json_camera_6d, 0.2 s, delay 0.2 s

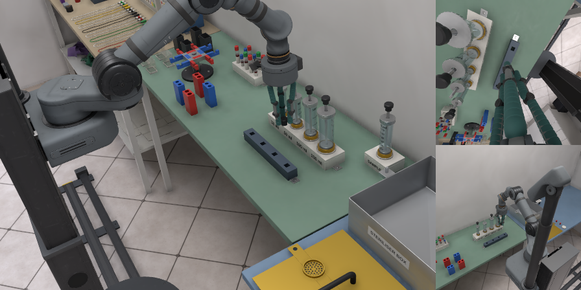R 197 -80 1515, 15 79 59, 4 60 -80, 24. Base. Camera 1069, -13 -79 -60
{"arm": {"position": [0.197, -0.080, 1.515], "rotation": [0.988, -0.143, -0.054, 0.042, 0.595, -0.802], "gripper": 0.024}, "base": [0.000, 0.000, 0.000]}

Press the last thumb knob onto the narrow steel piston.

{"arm": {"position": [0.223, -0.186, 1.565], "rotation": [0.864, -0.398, 0.308, 0.479, 0.463, -0.746], "gripper": 0.000}, "base": [0.000, 0.000, 0.000]}
